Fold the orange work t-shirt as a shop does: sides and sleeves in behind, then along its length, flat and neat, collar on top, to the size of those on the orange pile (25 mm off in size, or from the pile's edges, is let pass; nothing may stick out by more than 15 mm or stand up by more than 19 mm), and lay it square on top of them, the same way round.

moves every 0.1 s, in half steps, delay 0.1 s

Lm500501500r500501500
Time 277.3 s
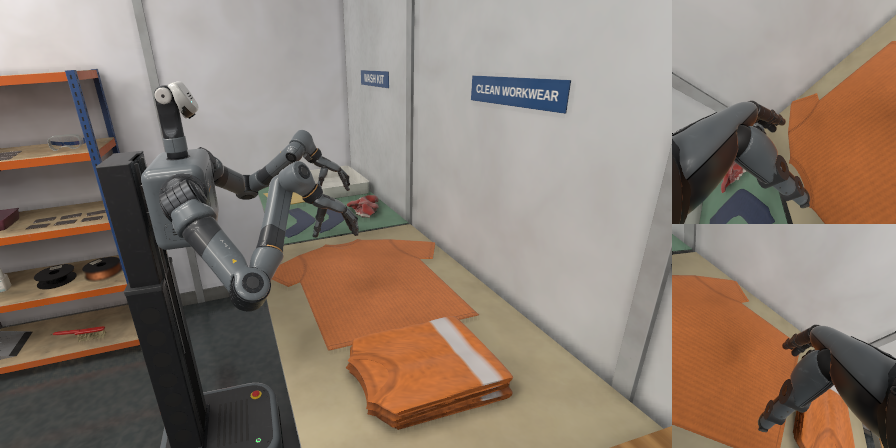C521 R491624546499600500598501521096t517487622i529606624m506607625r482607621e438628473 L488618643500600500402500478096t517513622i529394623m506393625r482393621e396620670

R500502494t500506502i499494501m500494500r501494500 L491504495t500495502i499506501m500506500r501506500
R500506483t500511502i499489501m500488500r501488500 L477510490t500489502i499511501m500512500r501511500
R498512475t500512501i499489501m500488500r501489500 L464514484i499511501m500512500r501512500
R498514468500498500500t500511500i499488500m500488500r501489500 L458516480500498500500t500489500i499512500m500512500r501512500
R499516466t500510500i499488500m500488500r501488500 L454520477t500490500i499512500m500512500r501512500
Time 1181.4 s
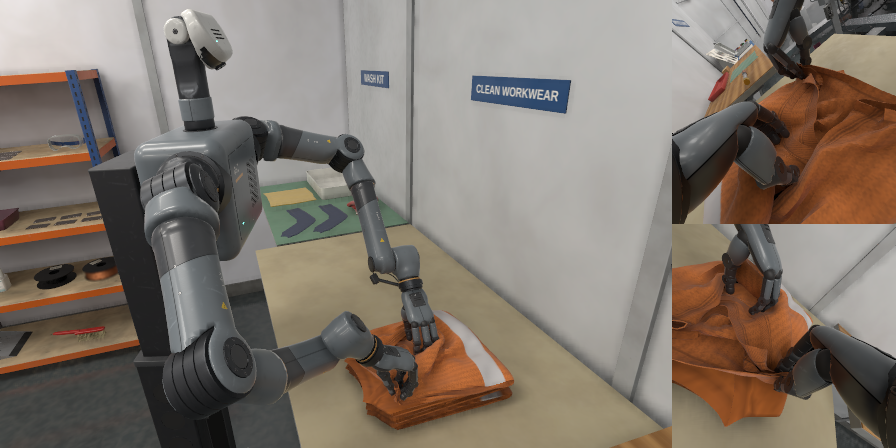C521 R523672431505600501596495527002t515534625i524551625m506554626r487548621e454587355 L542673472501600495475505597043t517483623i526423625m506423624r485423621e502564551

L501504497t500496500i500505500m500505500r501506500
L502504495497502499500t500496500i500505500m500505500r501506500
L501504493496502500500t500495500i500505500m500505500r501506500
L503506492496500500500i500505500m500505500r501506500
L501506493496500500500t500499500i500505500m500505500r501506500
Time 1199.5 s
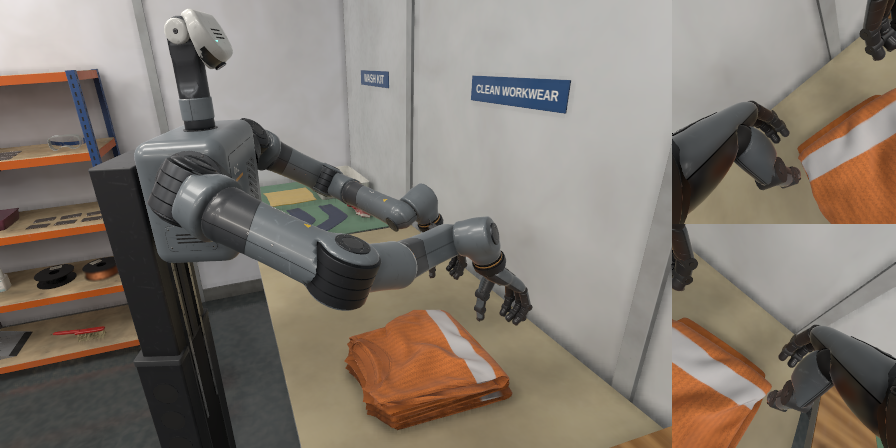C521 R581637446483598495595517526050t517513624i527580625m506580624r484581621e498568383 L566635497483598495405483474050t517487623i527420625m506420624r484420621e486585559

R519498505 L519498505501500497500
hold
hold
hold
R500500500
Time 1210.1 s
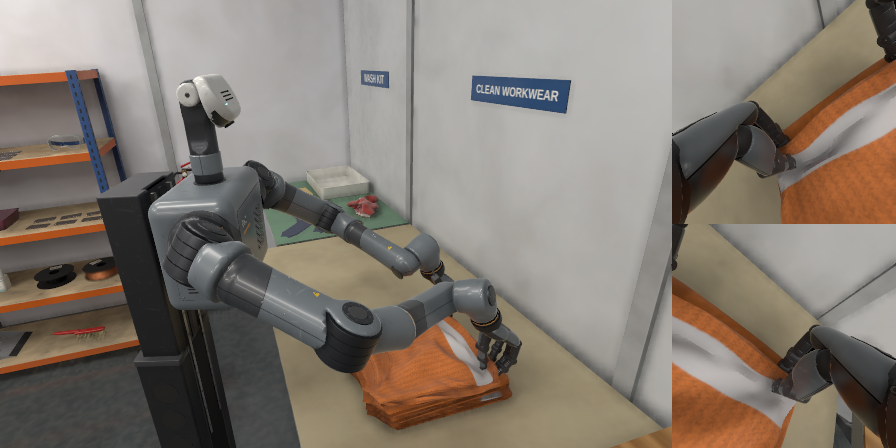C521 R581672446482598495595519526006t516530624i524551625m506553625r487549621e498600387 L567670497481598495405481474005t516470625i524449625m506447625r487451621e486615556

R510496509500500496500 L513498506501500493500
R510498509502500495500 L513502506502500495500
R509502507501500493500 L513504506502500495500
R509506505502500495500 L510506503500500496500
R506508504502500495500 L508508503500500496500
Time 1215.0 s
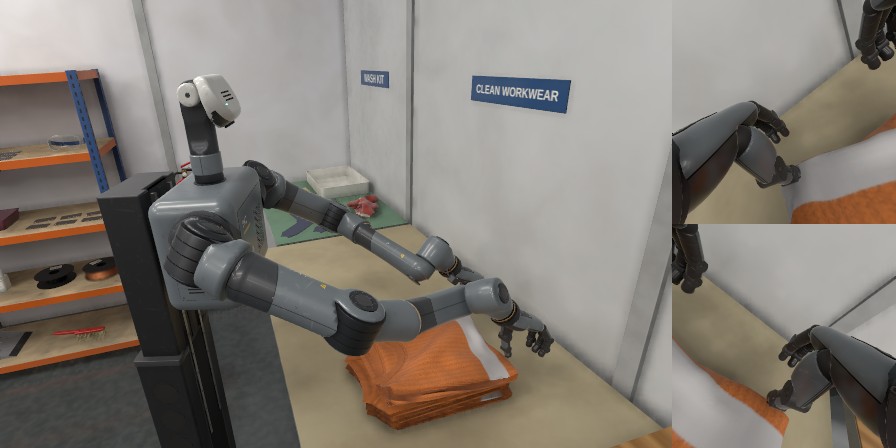C521 R601668454506600502596494527050t517514624i527580625m506580624r484580621e501601399 L588666503507600502404507473048t517485624i527420625m506420625r484420621e490613553

R484462491498500505500 L483464496500500504500
R477460490498500505500 L475462493500500504500t500501500
R470460490498500505500 L469462493499502507500
R462462487499500507500 L462464492499502507500t500501500
R457464485499500507500 L458466491499500507500e495488519
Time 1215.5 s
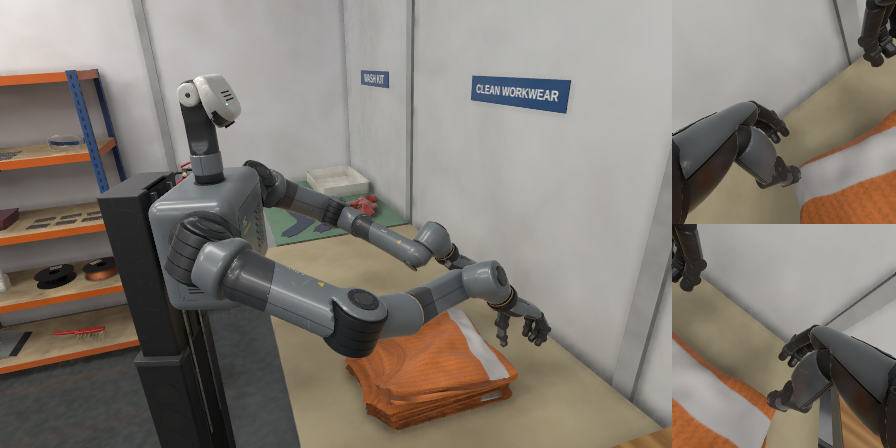C521 R596658452502600500596498527051t517513624i527580625m506580624r484580621e501597390 L583656501502600501403503474049t517486624i527420625m506420625r484420621e490610556

R454468482499500507500 L452470489499500507500
R449472482499500507500 L449472486499502507500
R444474479497500510500 L445476487499502509500
R442476480497500510500 L445476486499502509500
R442478480499500507500e480480456 L442480485499502509500
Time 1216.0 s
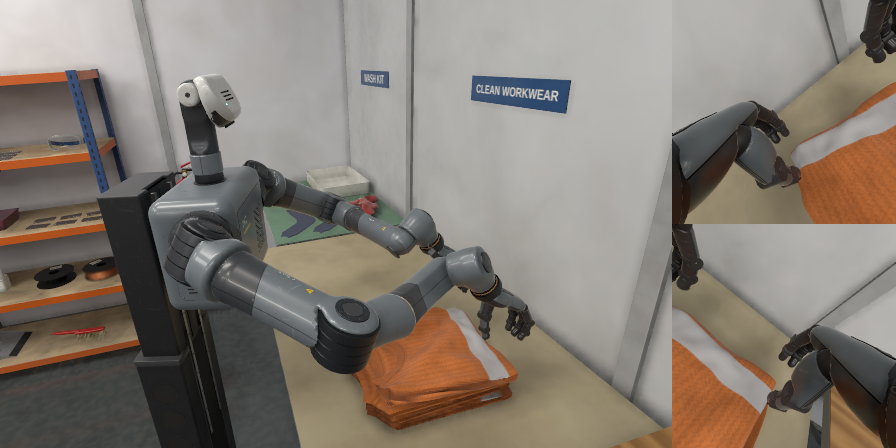C521 R583649447496600499596504527051t517513624i527580625m506580624r484580621e497593378 L569648498497600499403496475050t517486624i527420625m506420625r484420621e487609561

R440482479499500509500 L440482485497500508500
R439484477497500510500 L440486485497500508500e488500513
R440486479497498510500 L440488485499502509500
R441490481497500510500 L440490485499502509500
R442492480497500508500 L442492485499502507500
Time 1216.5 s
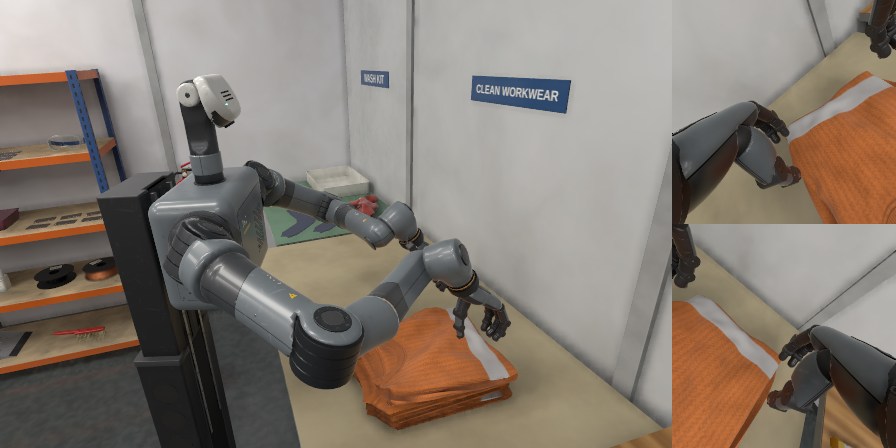C521 R565644441489599497596512527051t517513624i527580625m506580624r484580621e489588365 L551643494489599498403489477050t517486624i527420625m506420625r484420621e483610565

R443494482499500507500 L445494486499502507500
R446494483499500507500 L445494487499500507500
R448496482499500507500 L448496489499500507500
R450498483499500507500 L452498487499502507500
R456498487499500507500 L456500487499502507500
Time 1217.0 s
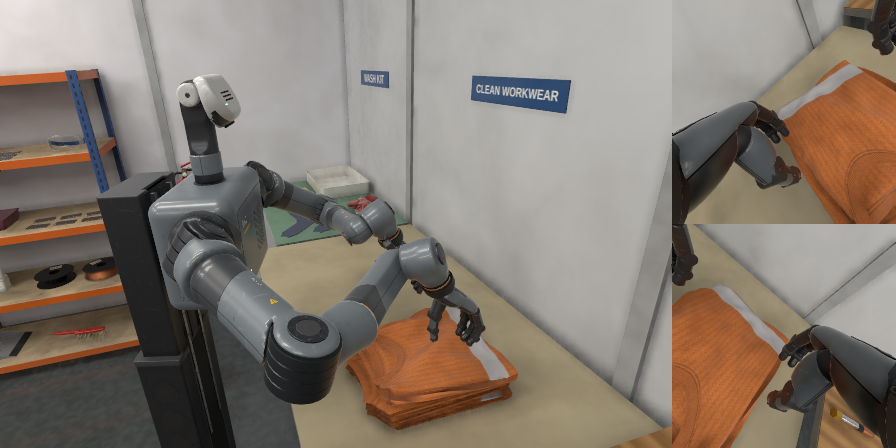C521 R551642436483599496595517527051t517513624i527580625m506580624r484580621e482586358 L537642490484599496404483477050t517486624i527420625m506420625r484420621e481612566

R461500488499500507500 L460500490e494502502
R463500489498500505500 L464500491500500504500
R470500490497500503500 L469500493500500504500
R483502496
L496500500
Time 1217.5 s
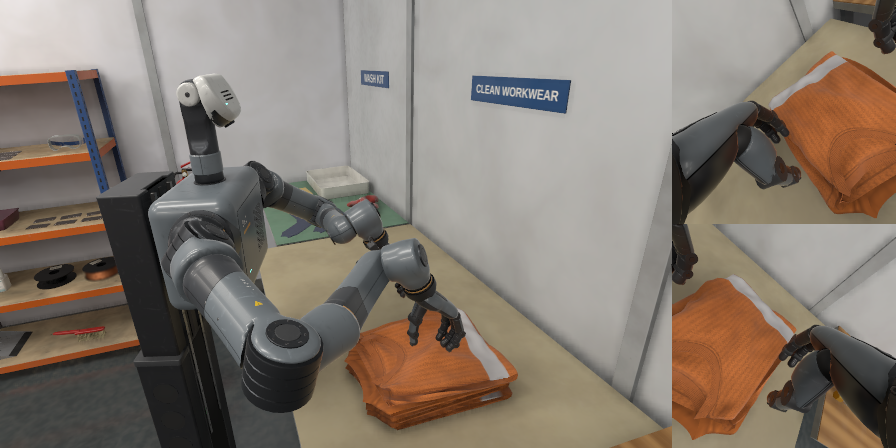C521 R540642433479598494594522526051t517513624i527580625m506580624r484580621e477584353 L527642488479598495405479478050t517486624i527420625m506420625r484420621e479614566

R500500500501500502500
hold
hold
R513500506 L512500502
R527500508 L526502505
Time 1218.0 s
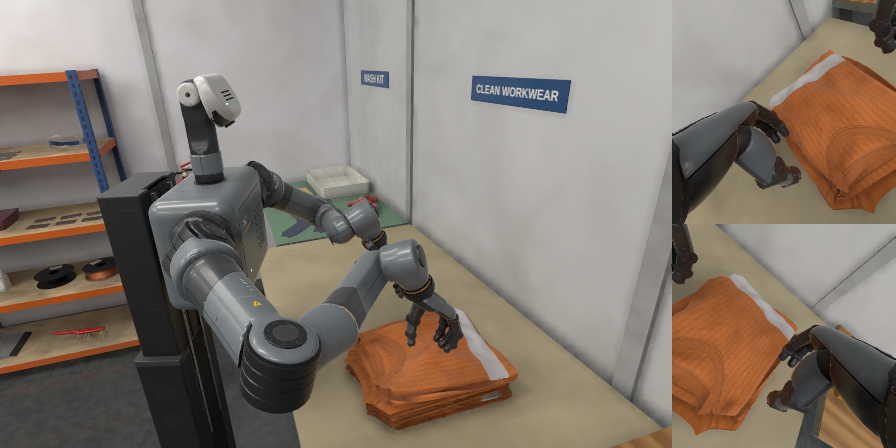C521 R540642433478597494594523526051t517513624i527580625m506580624r484580621e477583353 L526642488479598495405478478050t517486624i527420625m506420625r484420621e479614566

R537502511499500498500 L538504508
R542504513e525500520 L542504509
R545504516e526502522 L545504510
R547504516501500497500 L548504511500498500500
R551506518 L553506513
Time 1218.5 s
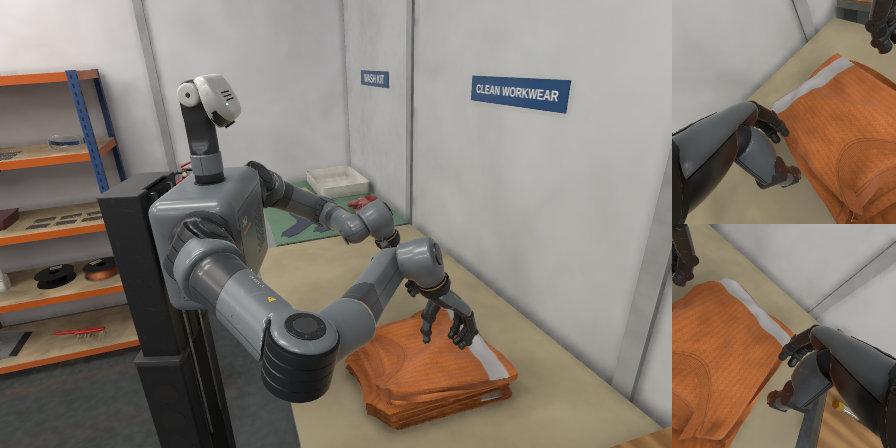C521 R550643436479598494594522526051t517513624i527580625m506580624r484580621e483585359 L536643490479598496405478478050t517486624i527420625m506420625r484420621e481613565

R555508519501500497500 L555508513
R557510518 L557510514
R557514518501500497500 L559512513499498498500
R558516520 L559516513
R558520520500500496500 L557520514
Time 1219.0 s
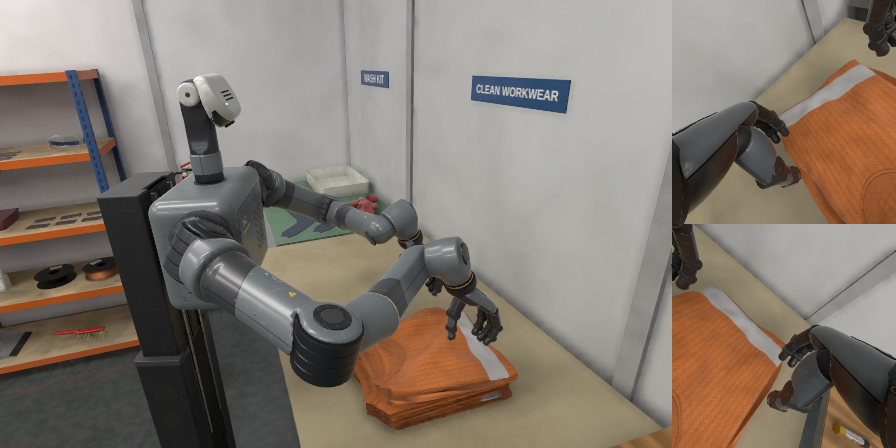C521 R566646442480598495594520526051t517513624i527580625m506580624r484580621e493589371 L553646493478597495405478477050t517486624i527420625m506420625r484420621e486610561

R556524521 L557524514499498498500e516492487
R555528519 L555528513e516492487
R552534518501500497500 L552532511
R548540517 L548538511
R540542514500500496500 L541540511499498498500
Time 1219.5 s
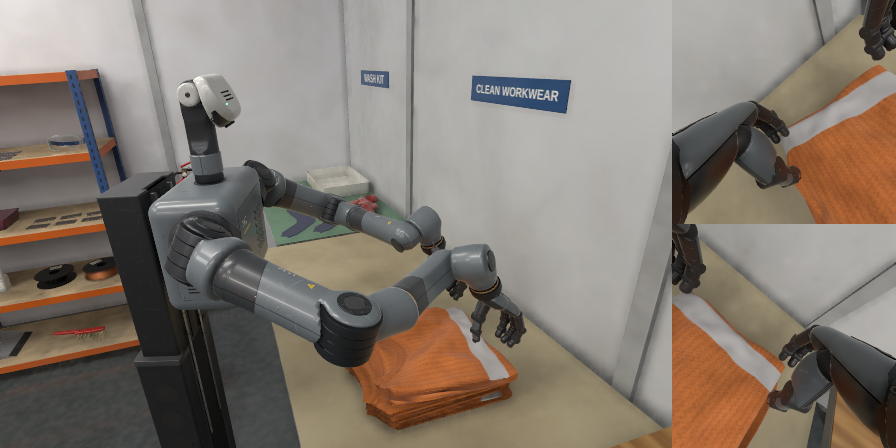C521 R581654447482598495595519527051t517513624i527580625m506580624r484580621e500593384 L568654497479598495405478476050t517486624i527420625m506420625r484420621e490609557

R533544513 L534544510
R526548511 L526546507
R521548509501500497500 L521544504502498499500
R515546505e502514525 L514544503
R510544503501500497500e499512520 L509542501
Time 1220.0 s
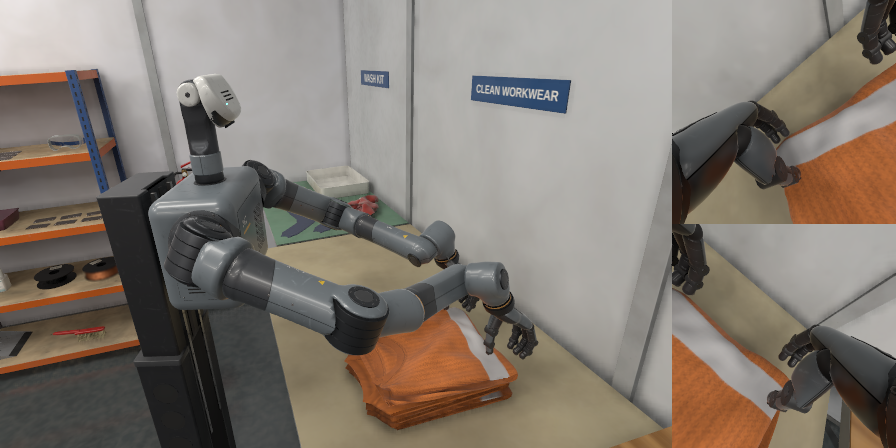C521 R589667450483598495595517527051t517513624i527580625m506580624r484580621e502597395 L576666499478598495406478475050t517486624i527420625m506420625r484420621e491612552

R505538502 L505536502
R501532502501500497500 L503530501499498498500
R500518500 L500518500
R500506500 L498506501
hold
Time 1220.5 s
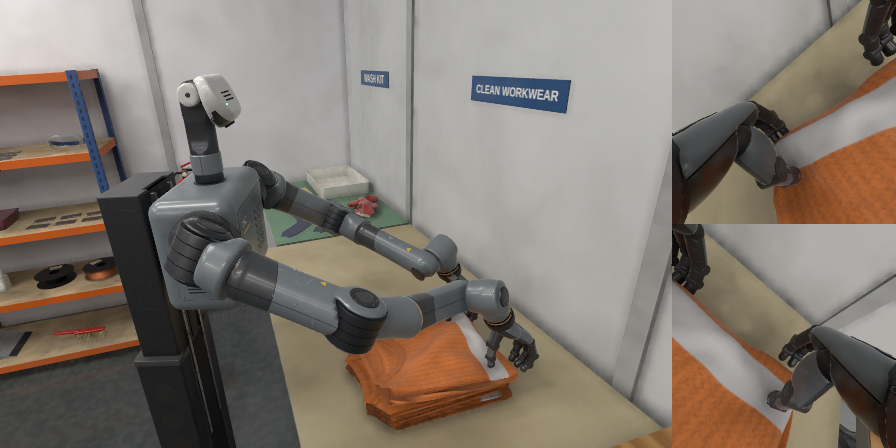C521 R590675450485599496595516527051t517513624i527580625m506580624r484580621e501600398 L578673499479598494406478474050t517487624i527420625m506420625r484420621e491614550

hold
R497500499500502500500t500503500i500497500m500497500r500497500 L497500499t500497500i500503500m500503500r500503500
R497500499498502501500t500505500i500495500m500495500r500495500 L496500500501500497500t500495500i500505500m500505500r500505500
R497502499i500495500m500495500r500495500 L495502498m500505500
R496502500t500505500i500495500m500495500r500495500 L495502498500500500500t500495500i500505500m500505500r500505500
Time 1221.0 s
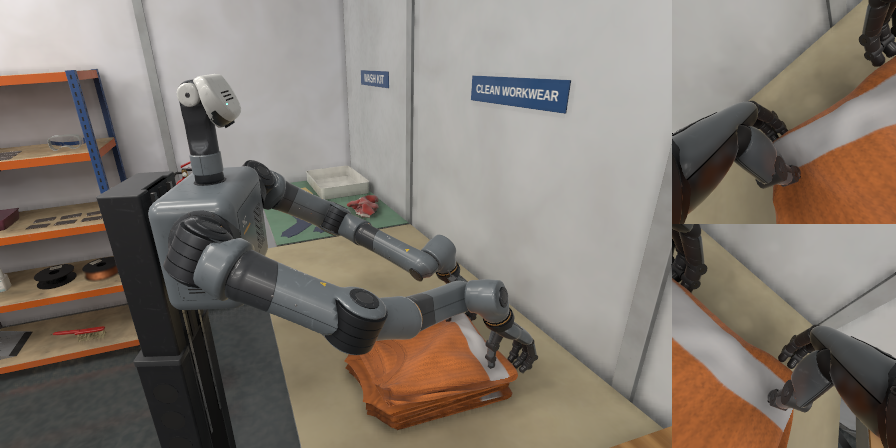C521 R590675450485599495595516526043t517517624i526576625m506576624r485576621e501600397 L577673499480598495406480474043t517484624i526424625m506425625r485424621e490614550

R495502498501500502500t500504500i500495500m500495500r500494500 L496500500i500505500m500505500r500505500
R497502497499500503500t500504500i499495500m500495500r500494500 L496500500t500496500i500505500m500505500r500505500
R497502499499500503500t500505500i499495500m500495500r501494500 L496502500t500496500i500505500m500505500r500505500
R496502500499500503500t500505500i499495500m500495500r501494500 L496502500499500503500t500495500i500505500m500505500r500505500
R496502500499500503500t500505500i499494500m500495500r501494500 L495502498t500495500i500505500m500505500r500505500
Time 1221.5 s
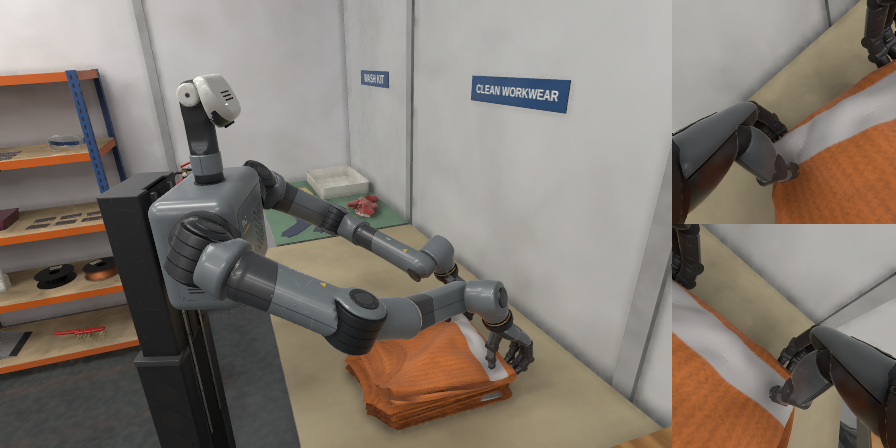C521 R589675449483598495595518526030t516522624i525569625m506568624r486567621e501600397 L575674499479598494406478474032t517479624i526430625m506432625r486432621e490615551

R495500498500500504500t500506500i499494500m500495500r501494500 L495500498t499494500i499505500m500505500r500505500
R495500498t500506500i499494500m500495500r501494500 L493500499t500494500i499506500m500506500r500505500
R495500498499500503500t500506499i499493499m500495500r501494500 L493502499t500494500i499506500m500506500r500505500
R493502499499500503500t500507499i499493499m500495500r501494500 L490502497499500503500t500493499i499507499m500504499r500505500
R493500499499500503500t500507500i499493500m500495500r501494499 Lt500493499i499508499m500501499r500505500
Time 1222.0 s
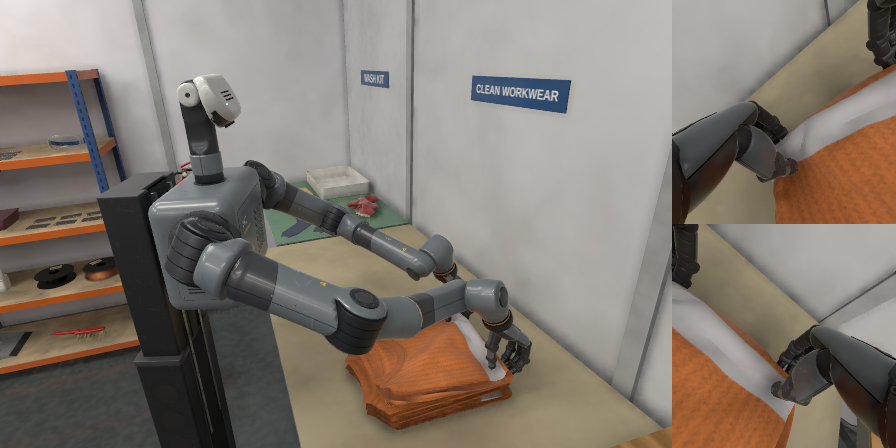C521 R588675449480598494594521526017t516528624i525561625m506562625r486558621e501600397 L574673498479598494406478474021t517474624i525436625m506437625r486439621e490615551

R493500499500500504500m500495500r501494499 L493502499t500493499i499507499r500505500
R494500500500500504500t501506500i499493500m500494500r501494500 L493500499501500502500i499506500r500505500
R496502500499500503500t501509499i499491499m500494499 L496500500t500494500i499506500r501506500
R496502500499500503500t500504499i499490498m500493499r500496500 L497500499i499508499r501506499
Ri499494498m500493499 Lt500498500i499509499r501507499
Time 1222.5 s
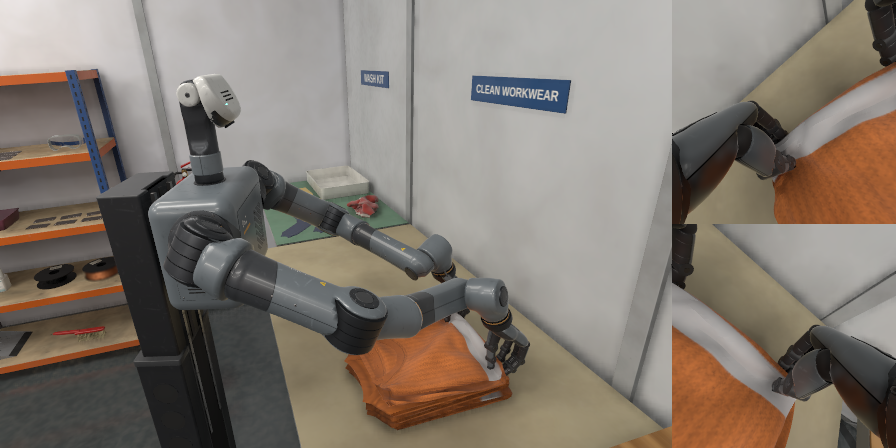C521 R586675449477597494594524526008t516531625i524556626m506557626r487550622e501600397 L573673498477597494406476474014t516469624i524442626m506436625r487445622e489615552

Rm500493499 L498502501t501493498i499507498m500502499r500502499
Rt501508499i500496499m500497499 Lt501488497i499509497m500504499r500501499
Rt501514497i500494498m500497498 Lt502483495i499510496m500505499
Rt502519495i499492497m500495497 Lt502483495
R500500500t502521494i499489496 Lr500502500
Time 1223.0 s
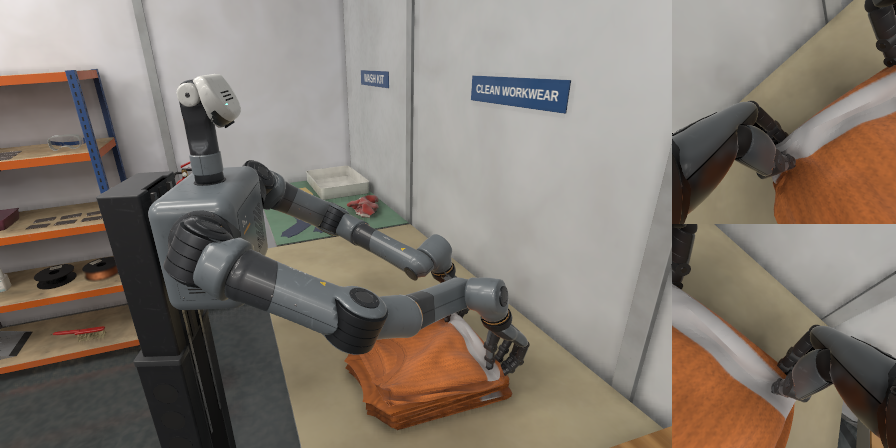C521 R586675449477597493594524526007t516530625i524552625m506554626r487548621e501600397 L573673498477597494406476474009t516468624i524445626m506441624r487447621e489615552

Ri499489496
Li499511496
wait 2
R500498500501500497500 L500498500
R500494500500500496500 L500496500501500497500
R502492499500500496500 L500492500501502493500
R504492499502500495500 L503492501501502493500
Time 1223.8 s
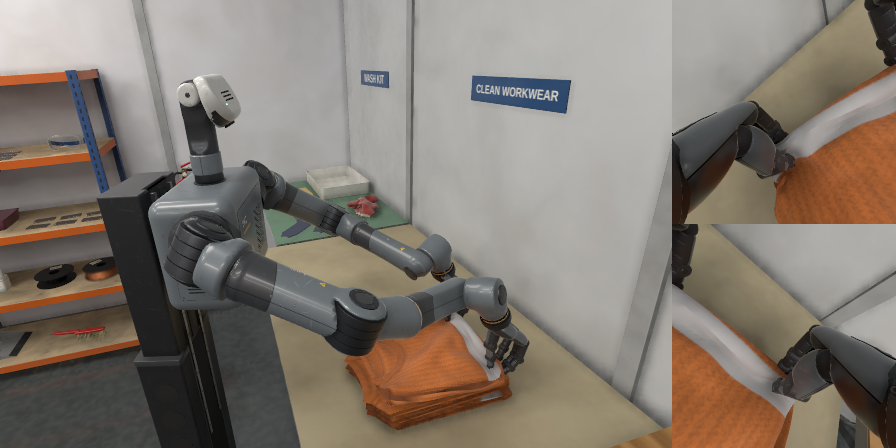C521 R586674449479598494594522526006t516530625i524552625m506554626r487548621e501600395 L573672498479598495406479474008t516467624i524444626m506441624r487447622e489615552

R504492500503500492500 L505492502501500493500
R507492501503500492500 L509492501501500493500
R510494503501500493500 L509494501501500493500
R512494504501500493500 L512494502501500493500
R512496504503500490500 L512496502501500493500e503494503
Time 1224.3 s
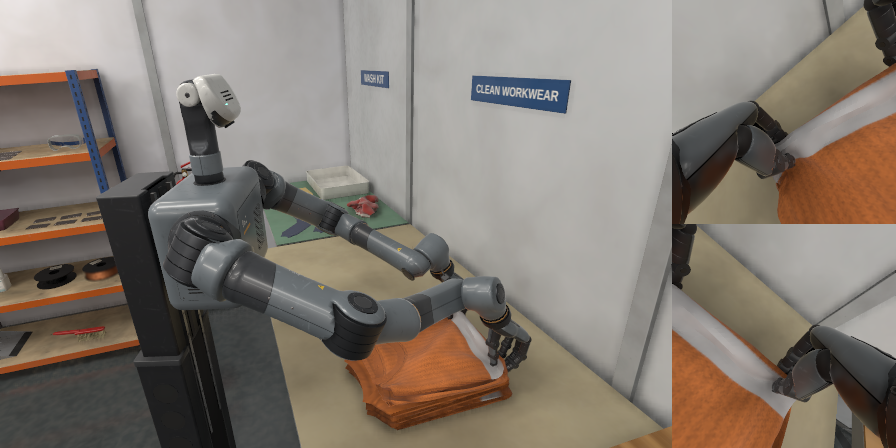C521 R588672449486599496595515526006t516531625i524552625m506554626r487548621e500600394 L575670498486599496405485474008t516467624i524444626m506441624r487447622e488615553

R512498504503498490500 L512498502503500490500
R512500502503498492500 L510500503503500490500
R512500502503500492500 L510504503501500493500
R509504501501500493500 L510506503501500493500
R507506501501500493500 L507506501501500493500
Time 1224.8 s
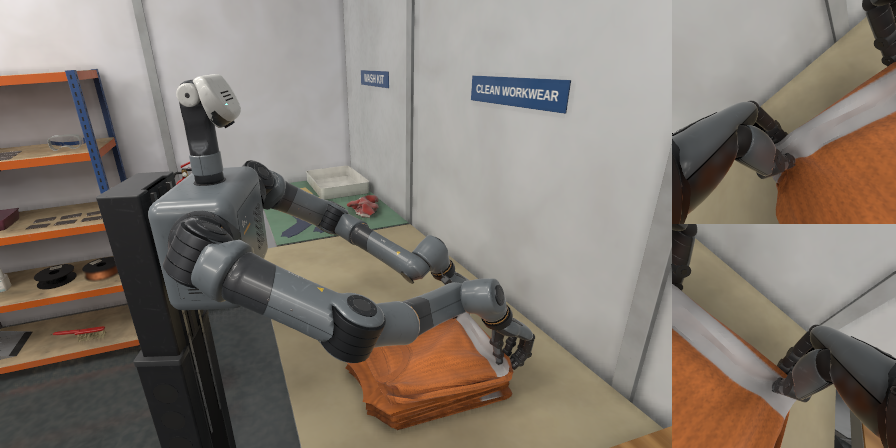C521 R592672450493600498596508527006t516531625i524552625m506554626r487549621e500601393 L578670499493600498404492474008t516467624i524444626m506441624r487447622e489614553

R504508500502500495500 L503506501502500495500
R503508501502500495500 L500506500500500496500
L500504500
hold
hold
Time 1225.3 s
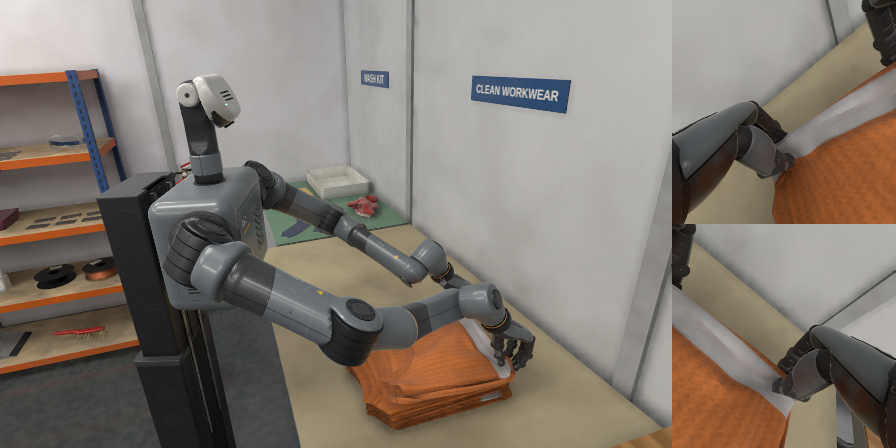C521 R592673450497600499596503527006t516531625i524552625m506554626r487549621e499603393 L578672499496600499404496474008t516467624i524444626m506441624r487447622e488615553

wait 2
Rt502516496i499493498m500497498r500502500 Lt501489497i499508497m500499500r500499500
Rt501503498i501509501m500509499r499508500 L503500501501500497500t501501499i501495499m500491500r499488501
R503500501501500497500t501488499i502522500m500519499r498526501 L505500502t501514500i501485500m500484501r498476501
R504500500t501482499i502526499m500522499r498528501 Lt500519500i502481500m500482501r498475499
R504498500t500481499i502520498m500517499r498517499 L504498500t500519500i502479499r499485498
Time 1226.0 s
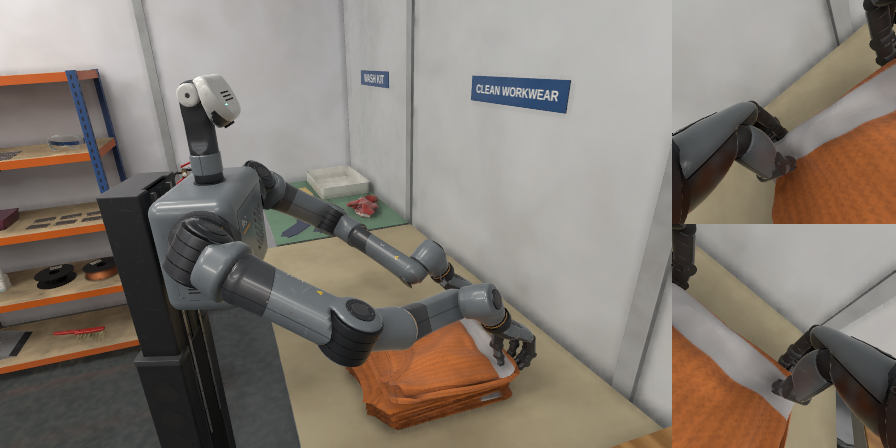C521 R593673450498600499596502527024t517526624i525565627m506567625r486566623e499603393 L579672500497600499404497474026t517475624i525434626m506429625r485430623e488615553

R505496502499500498500t500491499i501510498r499509498 L506498500501500497500t500514499i501489499
R505496502t500498500 L507496501t500509499
R507496501m500501500 L508494503
R510494503502500499500 L510494504501498497500t500501500
R510494503501500497500 L512496504t500496501
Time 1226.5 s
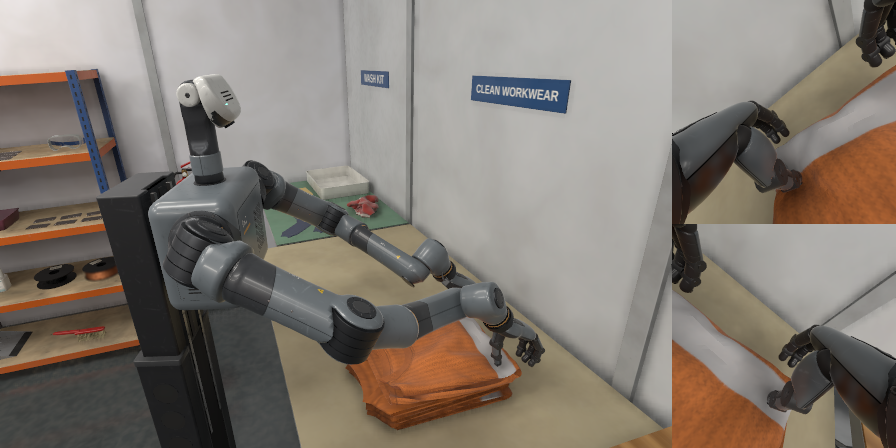C521 R595673451499600499596502527050t517513623i527580624m506580624r484580621e500602394 L581671500499600500404499474055t517492623i527420625m506420625r484420621e488615553

R512496502 L512496502t500495501
R512496504 L512494502
R514494503 L514494503t500498500
R515494505 L517494504
R514492503 L515492505501500497500t500499500
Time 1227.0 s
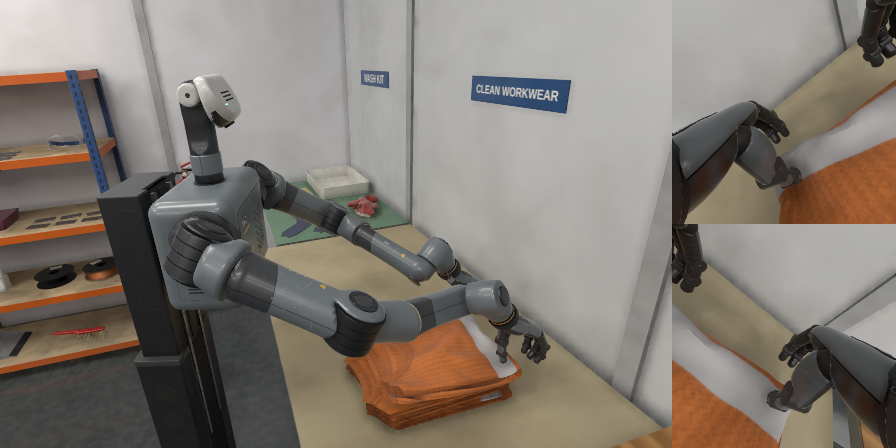C521 R598671451500600500596500527050t517514624i527580624m506580624r484580621e501602398 L585669501499600500404499473051t517487624i527420625m506420625r484420621e490614551

R512490504 L513490506
R512484502 L512486504500500500500
R510480503 L510480503
R504474500e506482493 L505474502
R497470499 L498470501501500502500
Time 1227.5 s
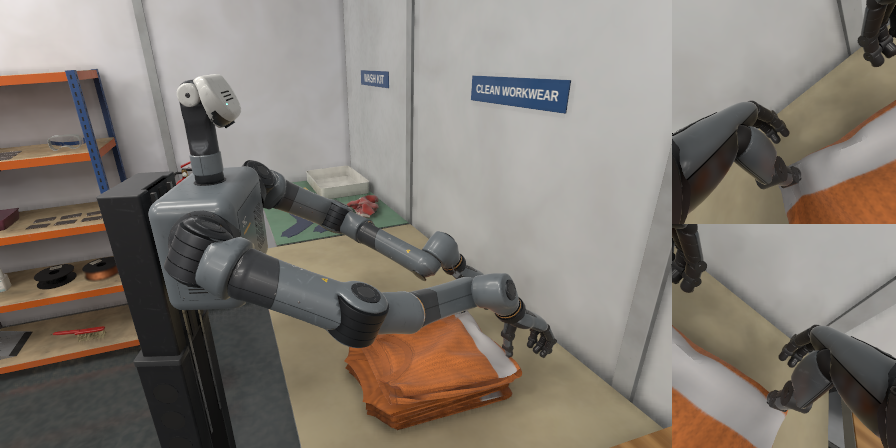C521 R602667452500600500596500527050t517514624i527580624m506580624r484580621e503599400 L588665502500600500404500473050t517487624i527420625m506420625r484420621e492612551

R490464496499500503500 L490466497
R481462495 L483462496499502503500e500484517
R475462493499500503500 L476464494499502503500
R468466489500500504500 L467466494500500504500
R461468488500500504500 L460468490500500504500
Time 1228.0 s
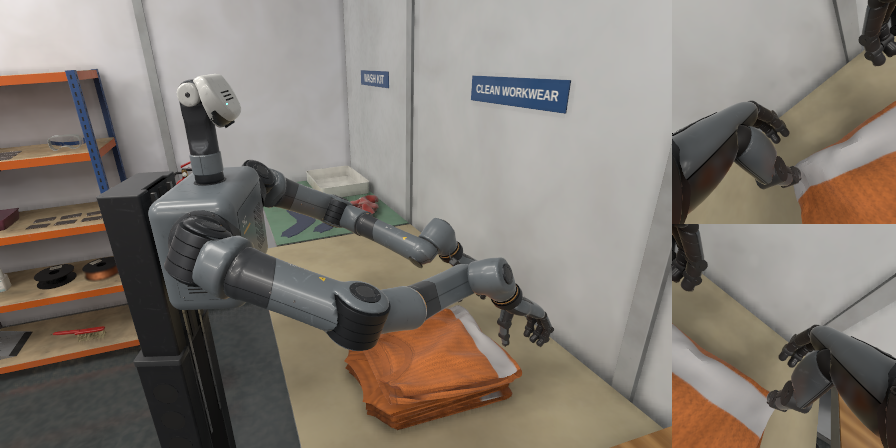C521 R597658451498600499596502527050t517514624i527580624m506580624r484580621e502595394 L584656501498600500403498474050t517487624i527420625m506420625r484420621e492609554

R455470486500500504500 L455470490500502504500
R451474485500500504500 L450476488498502505500
R446478485498500505500 L447478487498500505500
R442480485498500505500 L445482486500500504500
R441482483498500505500e479486454 L443484486500502504500
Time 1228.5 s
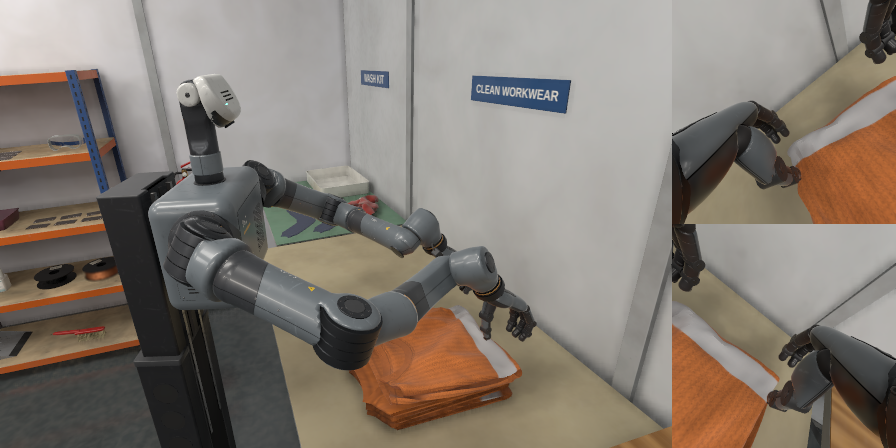C521 R584650447495600498596506527050t517514624i527580624m506580624r484580621e498593380 L571649498494600499403494475050t517487624i527420625m506420625r484420621e488610559

R441486483498500505500e478484457 L441488487500502506500e485500517
R439488483500500506500 L440490485500502506500e486502514
R438492484500500506500 L440494485498502505500e486504512
R438496484498500505500 L440496485498502505500
R441496483498500505500 L440496485500500504500
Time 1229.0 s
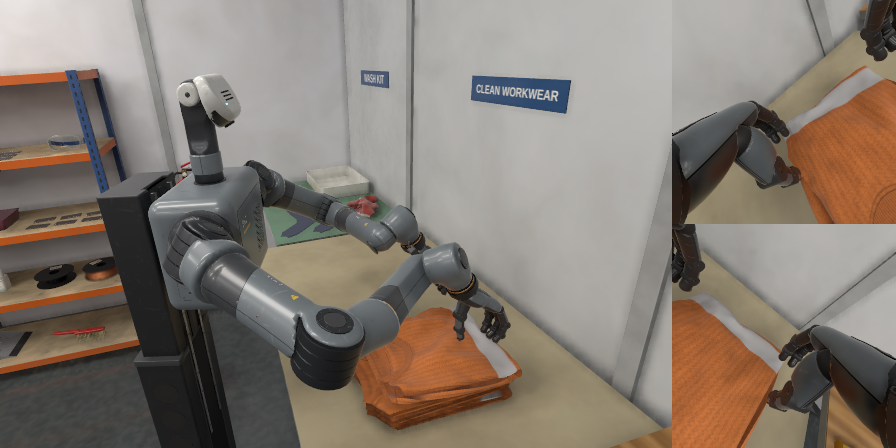C521 R567647443491600497596510527050t517514624i527580624m506580624r484580621e491590368 L554646494491600498403490476050t517487624i527420625m506420625r484420621e484611563

R442498485499500507500 L440498485500500506500
R445498486 L445500486
R445500486500500504500 L447500487498502505500
R447502487498500505500 L450500488498502505500
R452502489498500505500 L452502489500502504500
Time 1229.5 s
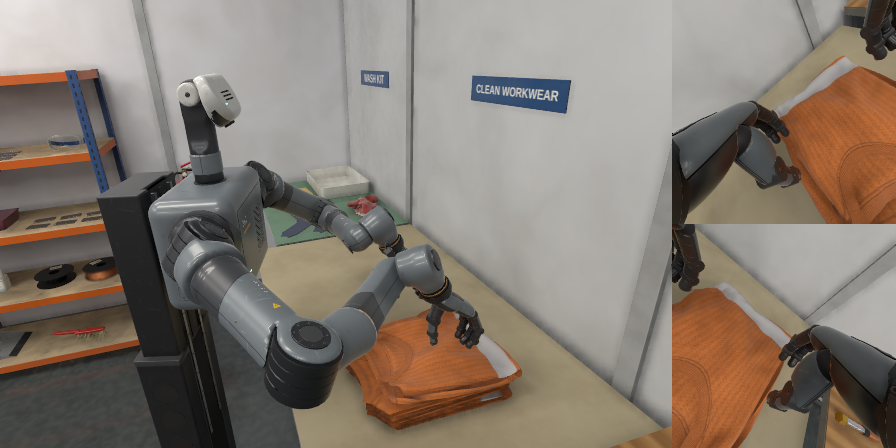C521 R550646438487599496595514526050t517514624i527580624m506580624r484580621e482588358 L537646490486599497404486477050t517487624i527420625m506420625r484420621e479615565

R457502489 L458504487e494504502
R459504489500500504500e483488483 L461504490500500504500
R464504491 L466504490
R470504495499500503500 L471504492
R481502497 L483502496499502503500
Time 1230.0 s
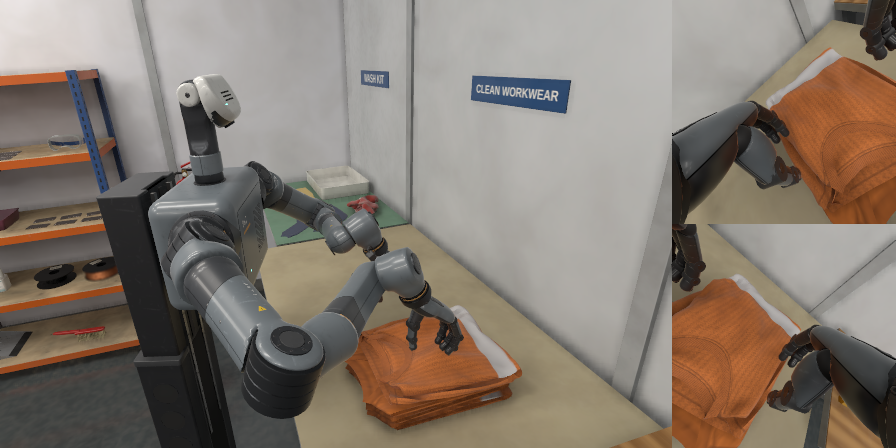C521 R540647436484599496595516526050t517514624i527580624m506580624r484580621e478587354 L528647487484599497404484478050t517487624i527420625m506420625r484420621e477616565

L493500499
hold
hold
L499504498499506498500t500497500i500503500m500503500r500503500
L498506494499514498500t500495500i500505500m500505500r500505500
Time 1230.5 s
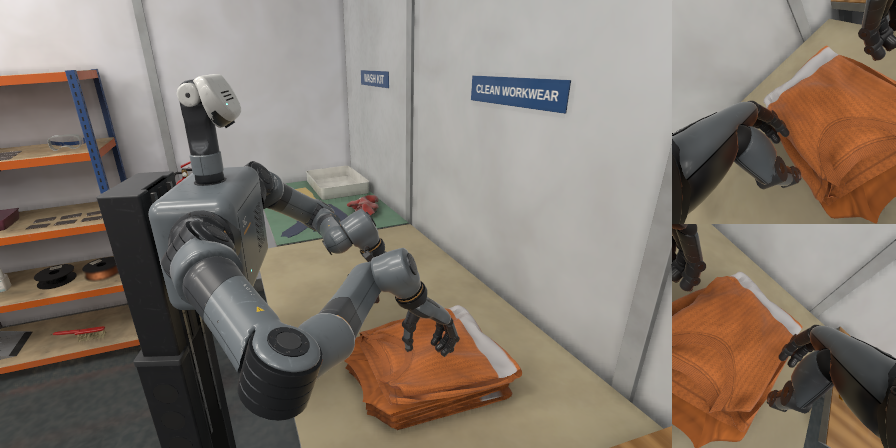C521 R539647436483599495595517526050t517514624i527580624m506580624r484580621e476586353 L526647487483598496404483479050t517487624i527420625m506420625r484420621e477617566

L495510493499520498500t500498500i500501500m500501500
L496510491499522496500t500494499i500503499m500502499r500502500
L496512491498524494500t499500500i500501500m500501500
L496514491499526496500t500496500i500504500m500503500
R500500500 L494514490497528497500t500501500i500501500m500501500
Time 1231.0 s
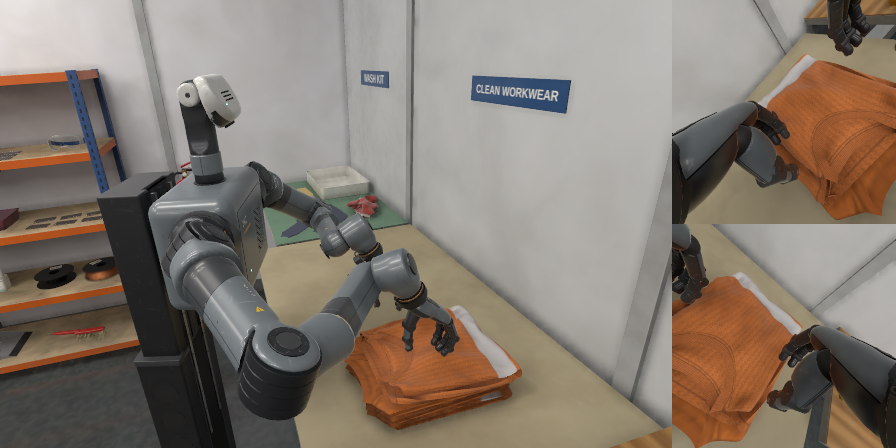C521 R539647436483599495595517526050t517514624i527580624m506580624r484580621e477586353 L525650484486599499401486499041t517482623i526424625m506424625r485425621e475615568

L494516491496530495500
L494516491496532495500t500501500
L494518491496532495500
L496520489498532494500
L496520491498534494500e493484516
